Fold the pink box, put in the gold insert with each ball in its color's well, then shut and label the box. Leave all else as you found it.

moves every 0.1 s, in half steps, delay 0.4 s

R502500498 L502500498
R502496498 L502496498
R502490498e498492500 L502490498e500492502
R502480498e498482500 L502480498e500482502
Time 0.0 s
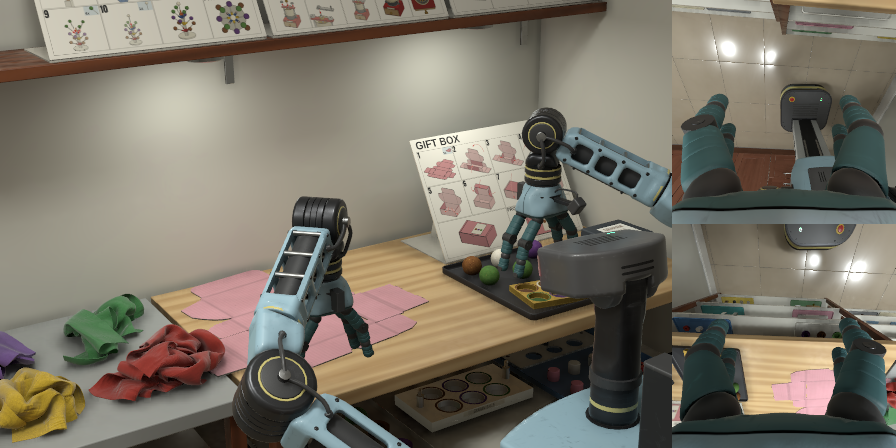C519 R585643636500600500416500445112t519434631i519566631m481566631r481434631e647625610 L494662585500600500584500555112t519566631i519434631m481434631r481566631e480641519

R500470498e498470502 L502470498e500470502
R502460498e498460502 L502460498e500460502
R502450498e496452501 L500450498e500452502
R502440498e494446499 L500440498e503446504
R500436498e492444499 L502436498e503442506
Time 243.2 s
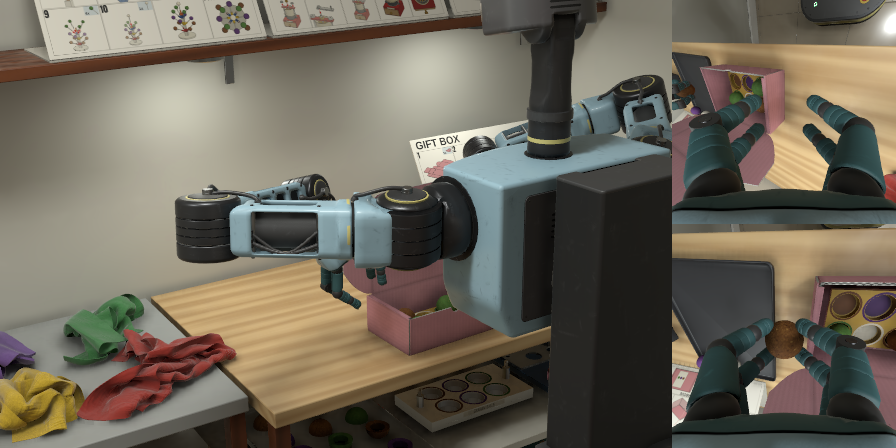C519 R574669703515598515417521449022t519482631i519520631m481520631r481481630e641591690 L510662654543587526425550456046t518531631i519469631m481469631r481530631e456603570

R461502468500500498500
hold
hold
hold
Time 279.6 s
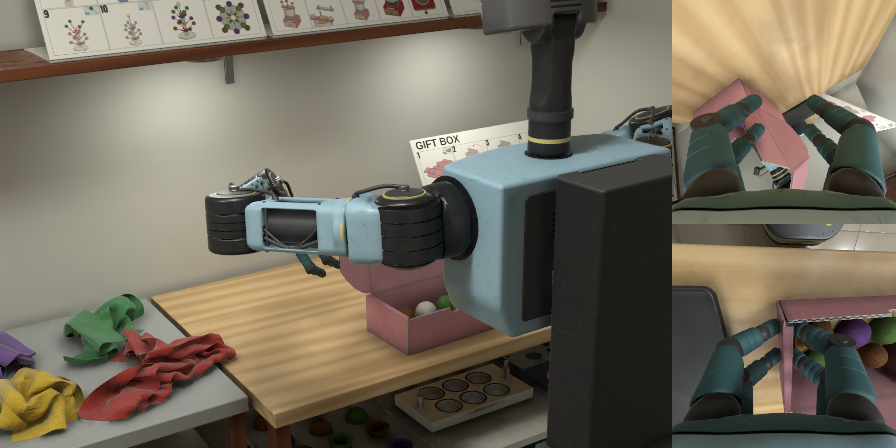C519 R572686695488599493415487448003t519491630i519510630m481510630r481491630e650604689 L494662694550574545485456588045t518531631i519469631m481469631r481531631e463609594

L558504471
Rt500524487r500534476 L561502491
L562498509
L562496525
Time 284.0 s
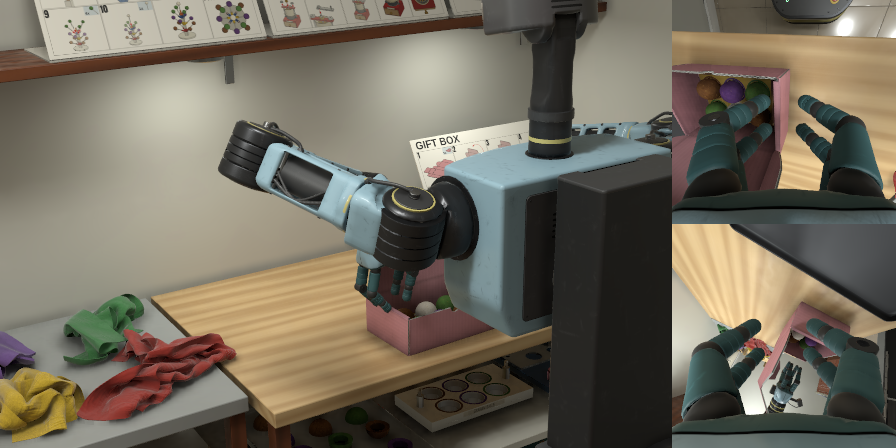C519 R577662736438575477570540441046t519469631i519531631m481531631r481469631e657607685 L524673666517598510417520448028t518522631i519478631m481478631r481522631e470586603

L503522495t500495500i500504500m500505500r500495500
Lt500495500i500504500m500505500r500495500
Lt500495500i500504500m500505500r500495500
L498500498t500495500i500504500m500505500r500495500
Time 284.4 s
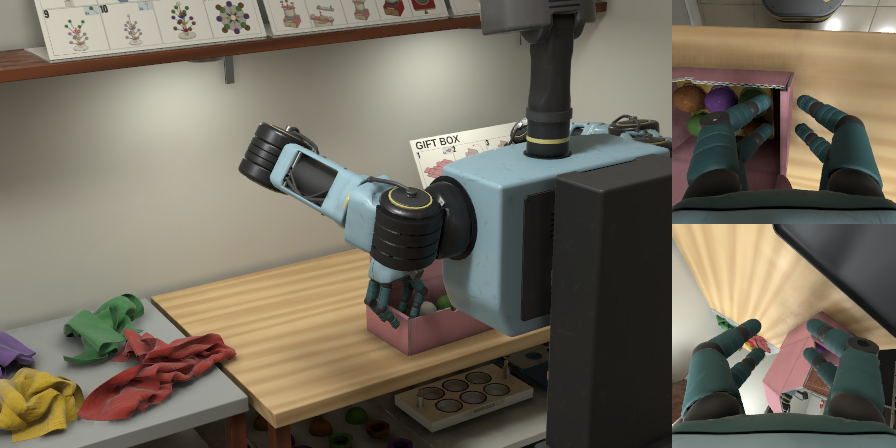C519 R568662745437573474573544448046t519469631i519531631m481531631r481469631e640610691 L527683668512599507416514447024t518520631i519479631m481480631r481520631e478590612

Lt501500500i500504500m500505500r500494500
Li500504500m500505500r500500499
Li500504500m500505500
Lt500501500i500504501m500499500
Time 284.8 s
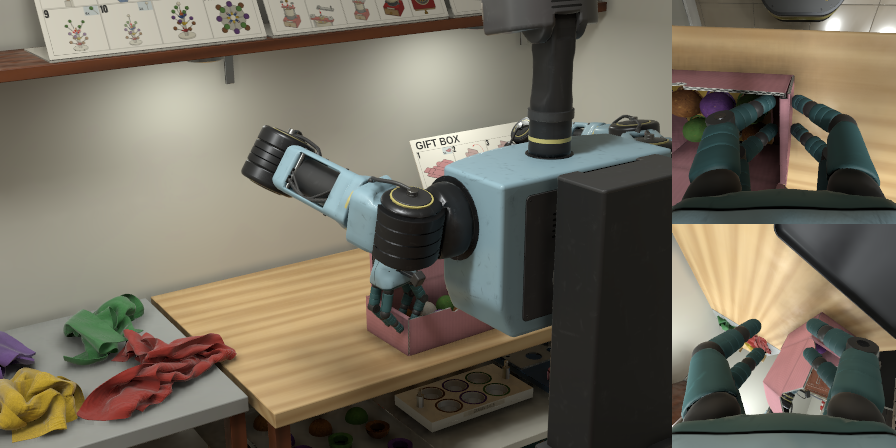C519 R569662745437573475573544448046t519469631i519531631m481531631r481469631e639610691 L527685668512599507416514448014t518514631i519484631m481486631r481515631e478591613

Li500504501m500499500
Li500505500
Lt500499499i500502499m500501499
Lt500488495i500516492m500517492r500485494
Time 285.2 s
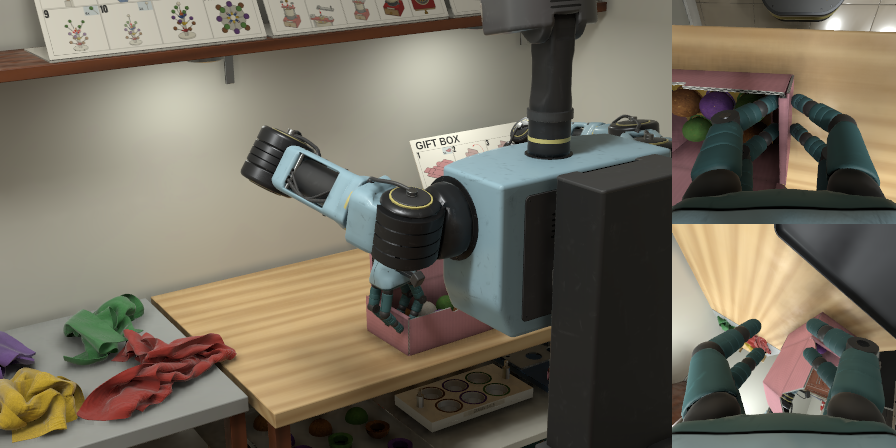C519 R569662745437573475573544448046t519469631i519531631m481531631r481469631e639610691 L527685668512599507416514448010t519515631i519489631m481490632r481515631e478591613

Lt500479490i500530481m500530482r500471484
Lt500473485i500538471m500537473r500463475
hold
hold
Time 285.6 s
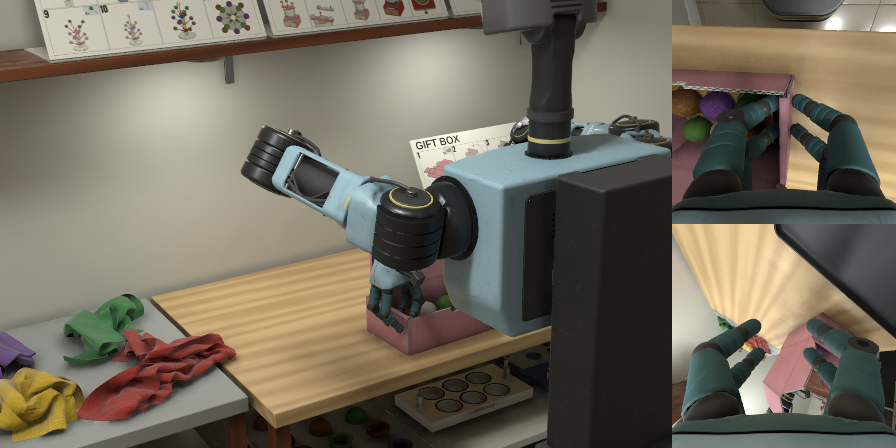C519 R569662745437573475573544448046t519469631i519531631m481531631r481469631e639610691 L527685668512599507416514448007t519515631i519491632m481490631r481515631e478591613

Lt499475486
hold
hold
L500502498
L500506498
hold
L500506498
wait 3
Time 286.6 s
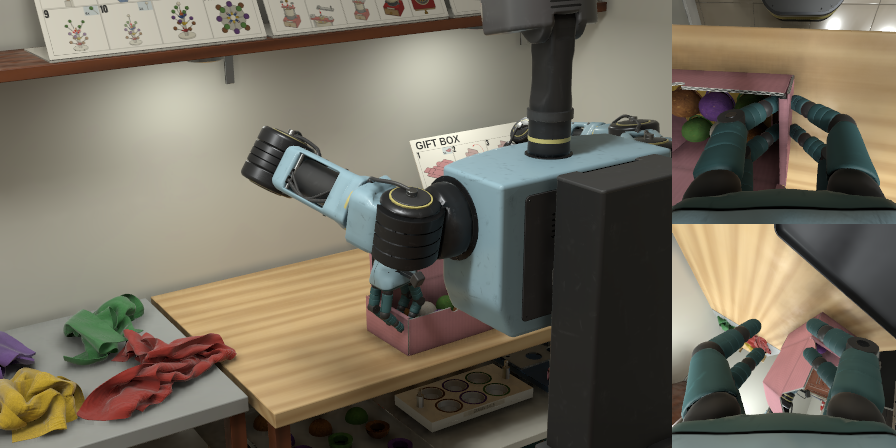C519 R569662745437574475573544448046t519469631i519531631m481531631r481469631e639610691 L527685668512599507416514448003t518512630i519493631m481493630r481512630e478592613

hold
R497498496
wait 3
R480498475500502500500
R464498451500504500500
R464496433
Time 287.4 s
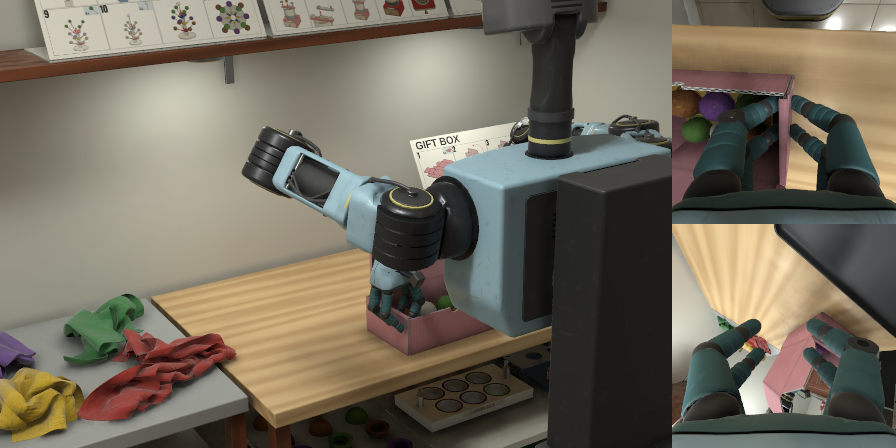C519 R568662745437574475573544448046t519469631i519531631m481531631r481469631e639610691 L527685668512599507416514448003t518512630i519493631m481493630r481512630e478592613

R479492428500504500500
R502492431
R516492435
R520496434
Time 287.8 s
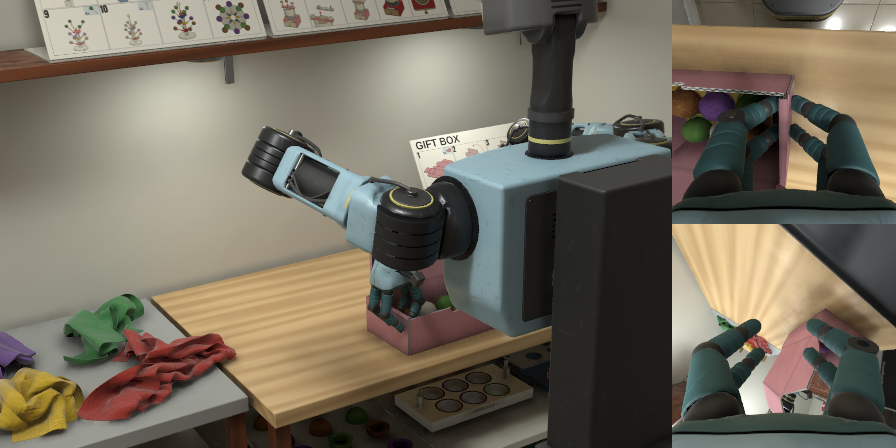C519 R565662741437574476572544447046t519469631i519531631m481531631r481469631e641610691 L527685668512599507416514448003t518512630i519493631m481493630r481512630e478592613

R514498435
R504502433m500501501e538492482
R492502436e525492488
R475500441e511492494
